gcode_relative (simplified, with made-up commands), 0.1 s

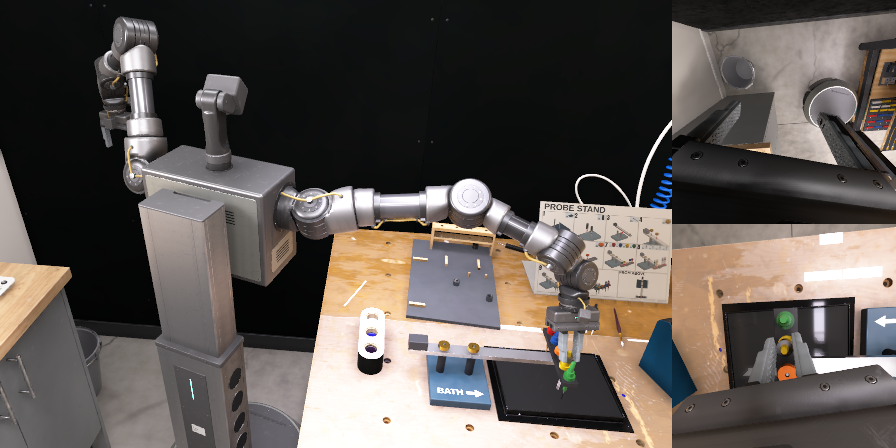R 105 -922 155, -31 -16 -94, -47 88 0, 22. L 308 576 344, 0 0 -100, 0 -100 0, 110. Base. Camera -1000 -755 1083, 79 32 -51, 39 -92 2

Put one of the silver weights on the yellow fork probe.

T1 G91 G1 X0.0 Y0.0 Z0.0 A0.0 B0.0 C0.0 S29.9
